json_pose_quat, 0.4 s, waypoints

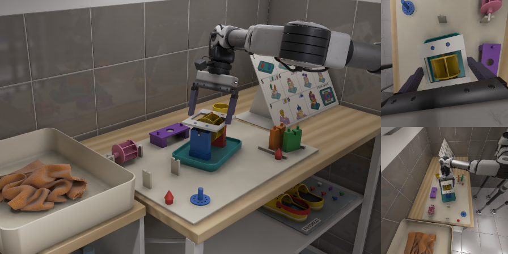R 717 208 129, -5 34 -94, 99 16 0, 107. Base. Camera 27 1183 590, 57 -73 -38, -78 -62 2
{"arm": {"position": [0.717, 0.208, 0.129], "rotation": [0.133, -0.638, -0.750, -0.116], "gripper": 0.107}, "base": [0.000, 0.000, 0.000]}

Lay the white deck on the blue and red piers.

{"arm": {"position": [0.717, 0.208, 0.117], "gripper": 0.101}}
